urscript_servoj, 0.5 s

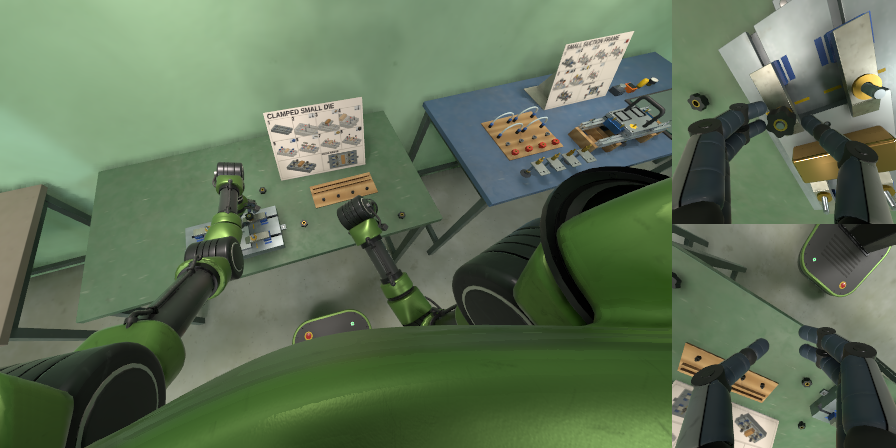R joints -16 -12 118 -36 -87 -119, 417 -194 173, 0 0 -100, -64 76 0, 32, tips 0 -25 145, 12 24 146, -12 24 146. L joints -3 33 46 -14 -108 -26, 615 210 91, 12 -6 -99, -87 47 -14, 38, tips 0 28 146, 12 -27 146, -12 -27 147. Torso joints 833. Base. Camera 94 -16 957, 42 -11 -90, -25 -97 0
servoj([-0.2735, -0.2080, 2.0542, -0.6239, -1.5203, -2.0701]) # right
rq_move(190) # right
set_thumb([0.000, -0.025, 0.145]) # right
set_index([0.012, 0.024, 0.146]) # right
set_middle([-0.012, 0.024, 0.146]) # right
servoj([-0.0522, 0.5803, 0.8096, -0.2417, -1.8935, -0.4578]) # left
rq_move(178) # left
set_thumb([0.000, 0.028, 0.146]) # left
set_index([0.012, -0.027, 0.146]) # left
set_middle([-0.012, -0.027, 0.147]) # left
set_torso([0.833])
set_base([0.000, 0.000, 0.0000])

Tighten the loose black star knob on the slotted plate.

set_index([0.012, 0.025, 0.147]) # right
servoj([0.0225, 0.5751, 0.8179, 0.3555, -1.8325, 0.6923]) # left
set_thumb([0.000, 0.027, 0.145]) # left
set_base([0.000, 0.000, -0.0001])
